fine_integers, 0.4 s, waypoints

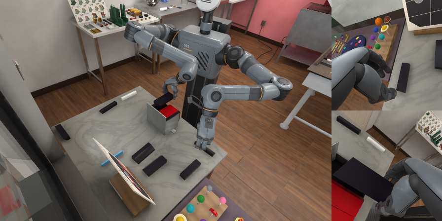R 348 -30 149, 1 5 -100, -26 -96 -5, 51, tips 17 13 124, 27 80 125, 6 81 124, -14 43 56. L 585 260 178, -9 -10 -99, -88 -47 12, 35, tips 16 -21 124, 26 -73 124, 6 -72 125, -13 -41 67. Base. Camera 1123 376 854, -63 -35 -69, -53 85 6
34834,-3027,14930,-30672,4104,-135,5146,1693,1251,12355,2661,8041,12451,560,8052,12427,-1355,4274,5632,58466,25983,17834,25819,-15438,-321,3498,1625,-2111,12366,2589,-7275,12437,560,-7243,12459,-1313,-4053,6653,0,0,0

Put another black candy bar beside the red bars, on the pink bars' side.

34926,-3022,13743,-30911,3973,-980,3640,2012,4362,11744,2566,6405,12172,560,6431,12039,-1336,4284,5635,58471,25955,17836,25823,-15439,-324,3504,1634,-2113,12368,2580,-7279,12435,560,-7295,12456,-1330,-4041,6600,-4,0,-1
